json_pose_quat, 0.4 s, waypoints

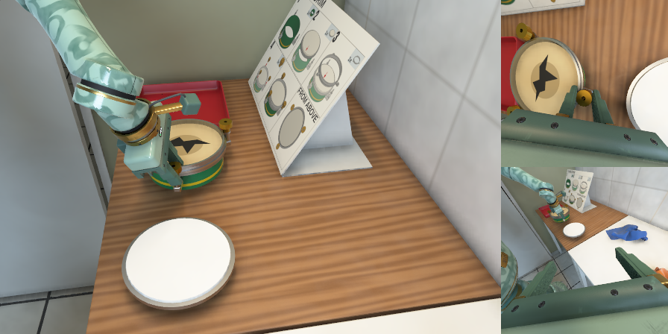R 361 -186 276, 35 81 -47, 94 -34 11, 110. L 430 393 73, 26 32 -91, 5 -95 -32, 27. Base. Camera 570 -142 504, -1 79 -62, 100 2 0
{"right": {"position": [0.361, -0.186, 0.276], "rotation": [0.256, -0.685, -0.516, -0.446], "gripper": 0.110}, "left": {"position": [0.430, 0.393, 0.073], "rotation": [0.166, -0.977, -0.002, -0.132], "gripper": 0.027}, "base": [0.000, 0.000, 0.000]}

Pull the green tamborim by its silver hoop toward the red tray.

{"right": {"position": [0.360, -0.187, 0.276]}, "left": {"position": [0.430, 0.394, 0.067], "rotation": [0.174, -0.976, -0.001, -0.133], "gripper": 0.000}}
